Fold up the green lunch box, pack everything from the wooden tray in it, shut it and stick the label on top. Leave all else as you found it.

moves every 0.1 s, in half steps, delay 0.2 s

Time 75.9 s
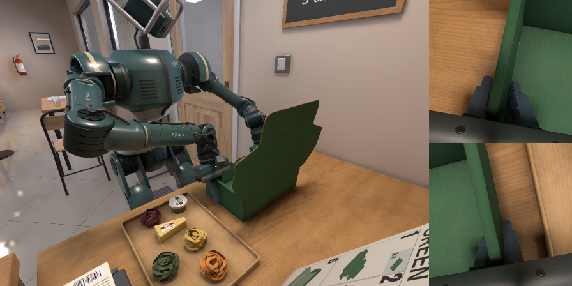C524 R498606378521594473422499437009e431534346 L552604417535592480423516438027e537562502

L504500502502498498490
L504502502502498496491
L506504504504498494492
L506504504504498494492
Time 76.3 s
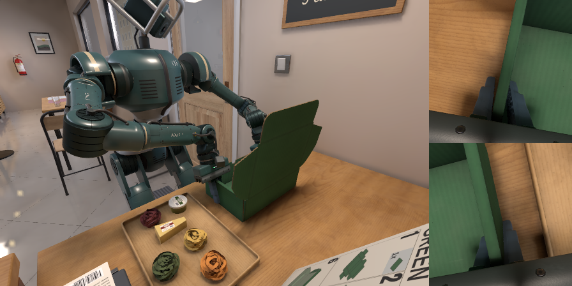C524 R498606378521594473422499437009e431534346 L552603417533592479422514439017e537562502

L506504504507498493492
hold
hold
L506508504502498496500
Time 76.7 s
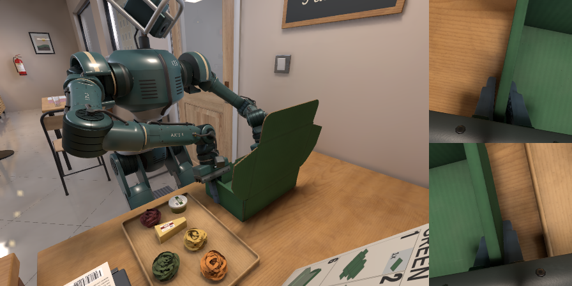C524 R498606378521594473422500437009e431534346 L552603417531592477422511439015e537562503

L504510502498498502500
L504512502496496504493
L504512502496496504496
L504518502500498500500
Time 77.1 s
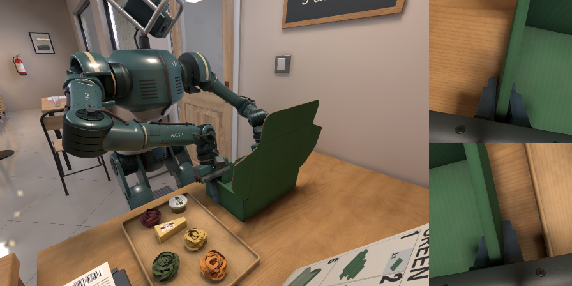C524 R498606378521594473422499437009e431534346 L552604416526593473421505439011e537562505

L506524504
L506528504504498496500
L505530506
L505530506
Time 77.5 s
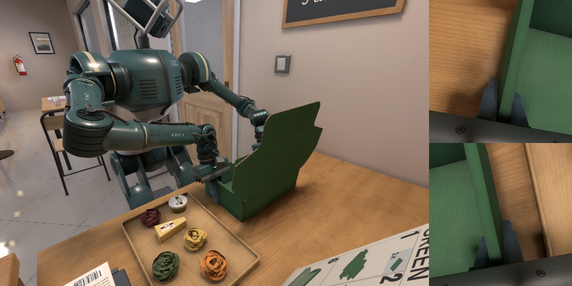C524 R498606378519595474422499438009e431534346 L551605416523593471421500438010e537562506

L505530506
hold
hold
L505520506504498498500
R502498498496500498515 L506510504502498498514
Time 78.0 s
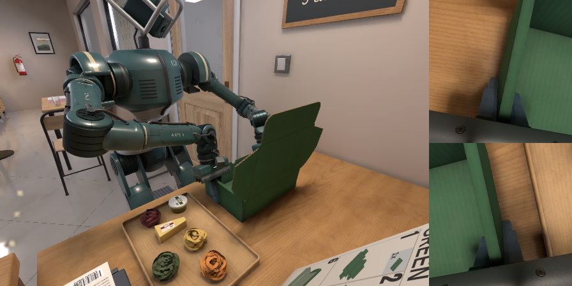C524 R498606378519595474422499438009e431534346 L552605416524593470421501438010e536562506

hold
hold
L502508502
R500498500 L502504502
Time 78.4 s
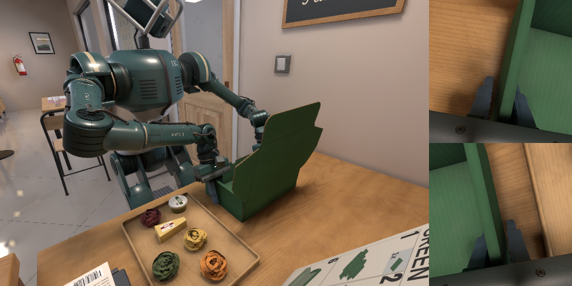C524 R498606378520594473422499438023e431534346 L552605416524593472422502438024e537562506

R500484502 L500486502
R498462504 L500462502
R495432510e501462492 L500432500498502500500
R487410509500498500540e495448488 L500414500500508500517
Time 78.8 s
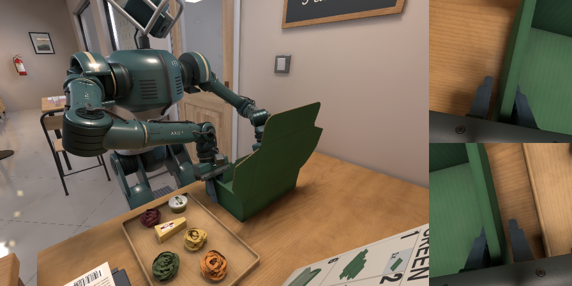C524 R498602378520594472422499438024e431532345 L552602417525593472422502438024e537561506

R470408495502494500540e470448477 L508408497502524500500e529456494
R452426476504488502540e438458469 L517408491504544500500
R442464445506482504540e411470464 L525414486506558501500
R444502421506478504538 L530422482506566501500
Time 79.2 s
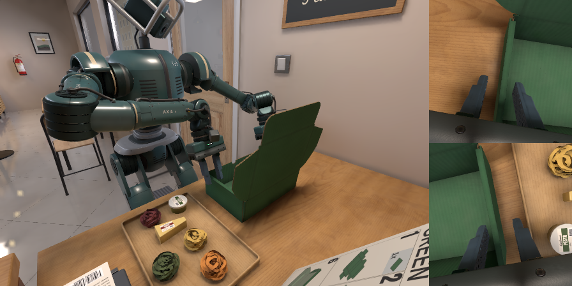C524 R493585378521594473424499435039e428524343 L553585417521593470415503448040e541556505

R460526402504482502500 L532426483508570499500
R477534396504486502500 L529424484506570499500
R487538397502488502500 L531424487508570499500
R490534405502490502500 L533426485508570499500
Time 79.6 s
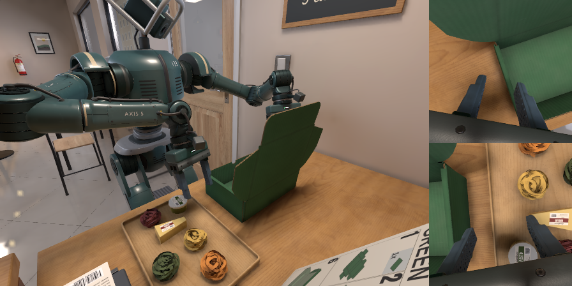C524 R483586360522595480433500425075e408521336 L559568413506594468400504495041e547546500

R492526425500492502500e476502500 L534430479508570499500
R494518449500494500500e482496498 L539440471506570499500
R498510476e492498499 L546460458506564499500e501432418
R499504492 L551480446506556497500e492428407
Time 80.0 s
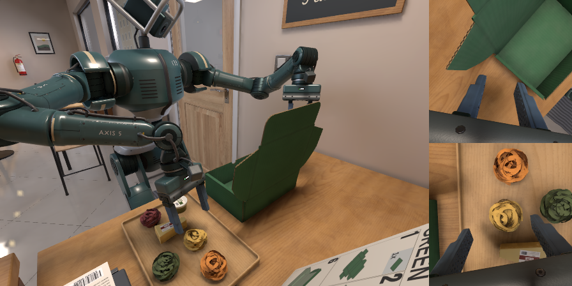C524 R482592343522596483439500421082e398523335 L566553409490596473411503545041e550535489

L547488448504544496500
L536498459502532496500
L522500474502518496500
hold
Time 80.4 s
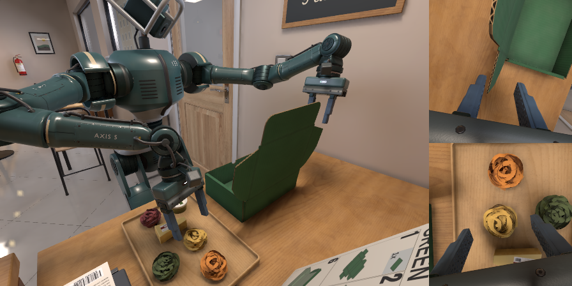C524 R481593341522596483440500420082e397522335 L576548399481597482434501575041e548521470

hold
hold
L502502500
hold
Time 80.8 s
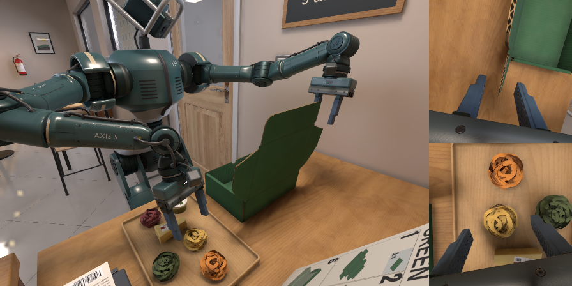C524 R481593341522596483440500420082e397522335 L578548397481597484438501579041e546517463

hold
R502500500
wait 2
R502512500
R502526500500500500481
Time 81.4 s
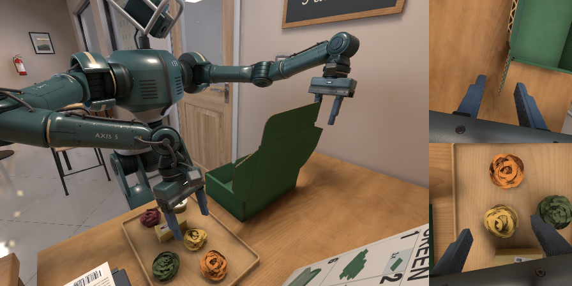C524 R482593341522596483440500420082e397522335 L578548396482597484438502579041e546517463

R502540500
R502544500
R502538500
R502528500
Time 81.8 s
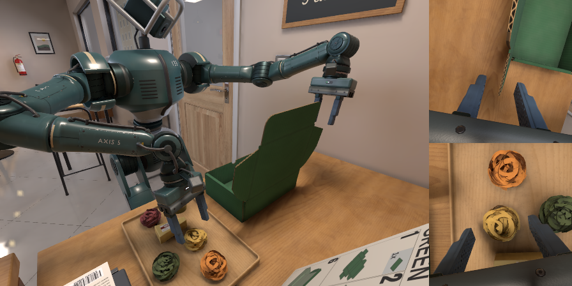C524 R482598341522596483440500420071e398525336 L578548396482597484438502579041e546517463

R502516500
hold
hold
R498500500500500500488
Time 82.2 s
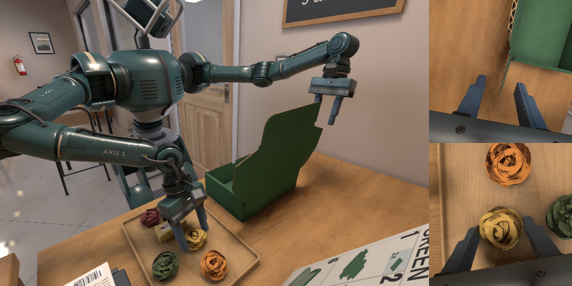C524 R482604341522596483440500420063e400528336 L578548396482597484438502579041e546517463

hold
hold
R500500500500500500496
hold
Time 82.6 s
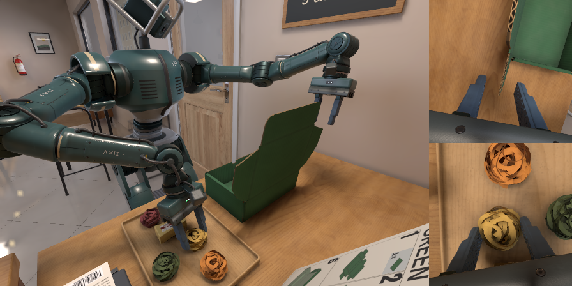C524 R482605341522596483440500420054e400528336 L578548396482597484438502579041e546517463

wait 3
R500478500
R500452502
R505426514498496500500e498464496
R511416533498492502500e512458497
R523430562496486504500
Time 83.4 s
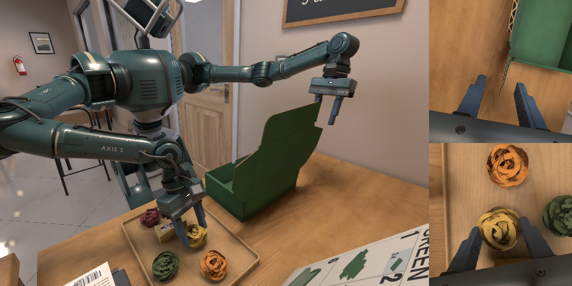C524 R482600341522596483439500420053e399526336 L578549396482597484438502579041e546517463

R533452585492482503500
R542470594492480503500
R550476593492480503500
R565484584494484501500e596488524
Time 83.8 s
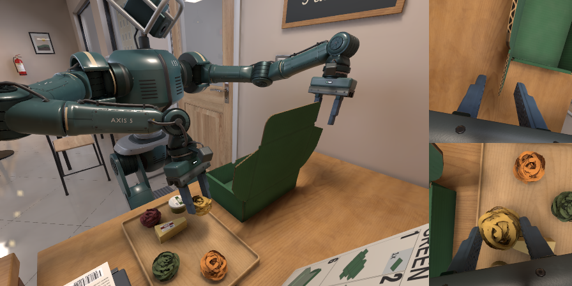C524 R486585353523596482447496415053e405520336 L578548396482597484438502579041e546517463

R578490575496490502500
R587496568498492502500
R591498564498492500500
R591498562498494498500
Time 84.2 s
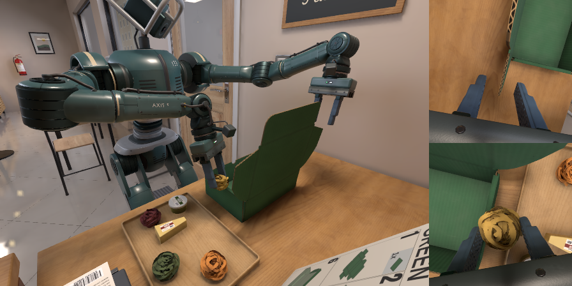C524 R500582371523595479457491410053e425518341 L578549396482597484438502579041e546517463

R591498562498494500500e585502561
R591498560498494500500e582500569
R591500560496492500500e578504577
R591504562e573506584
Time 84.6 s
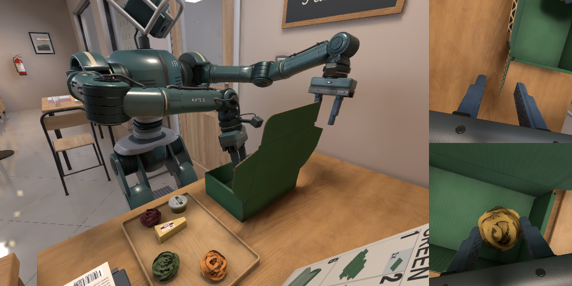C524 R519581384523595479462489408053e445519353 L578548396482597484438502579041e546517463

R589510558498494498500
R573540538498494498500
R553572518
R530588501498498498500
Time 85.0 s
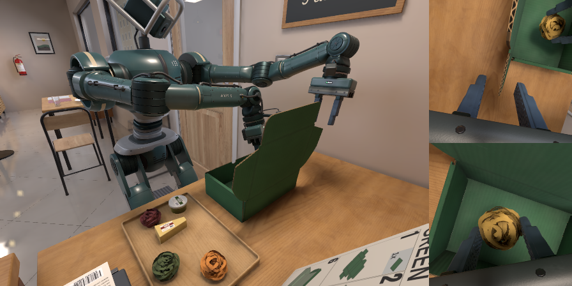C524 R538582397523595478466487407053e461520371 L578549397482597484438502579041e546517463

R515584493
R505566492
R502544494500500500515
R500522496500500500511
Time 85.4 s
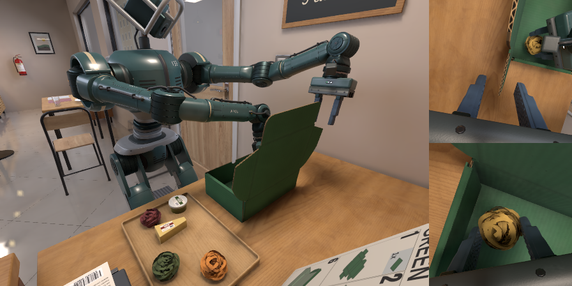C524 R546598400524594478468486406053e465530382 L578548396482597484438502579041e546517463

hold
hold
hold
hold
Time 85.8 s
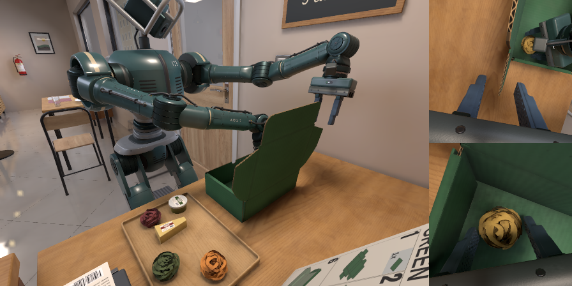C524 R546604399524594478468486406064e465534383 L578548396482597484438502579041e546517463

R498478502e502480494
R496452506
R491420509
R481402506500500500518
